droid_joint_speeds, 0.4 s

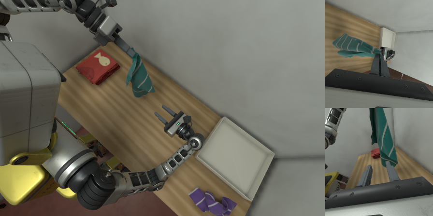R joints 22 27 12 104 -71 97 -50, 412 -188 1015, 8 98 -17, 100 -8 -1, 39. L joints 139 32 -106 92 -38 55 54, 440 -10 1234, 25 -68 -69, -12 -73 68, 2. Torso joints 363. Base. Camera 216 -298 1653, 31 17 -94, 64 -77 8

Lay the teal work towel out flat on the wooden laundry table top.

[0.06, -0.04, -0.07, -0.07, 0.03, 0.02, -0.03, 0.65, -0.08, 0.01, 0.10, -0.02, -0.09, 0.06, -0.40, 0.97, 0.000, 0.000, 0.000, 0.000]
